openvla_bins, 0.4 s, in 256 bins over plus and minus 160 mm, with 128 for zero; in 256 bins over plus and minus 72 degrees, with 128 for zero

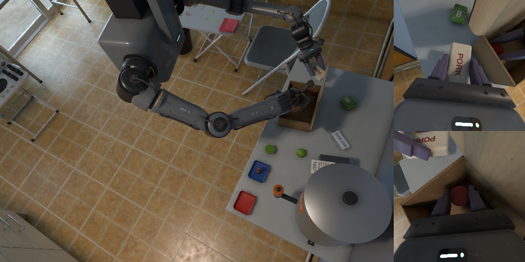R 529 -167 1288, 68 -15 71, 62 64 -46, 43. L 579 -294 1297, 51 81 29, -84 55 -6, 50. Base. Camera 1217, -22 -42 -88

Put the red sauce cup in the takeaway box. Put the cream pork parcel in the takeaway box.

133 131 138 128 129 128 148 128 128 128 128 128 128 125 128 128 128
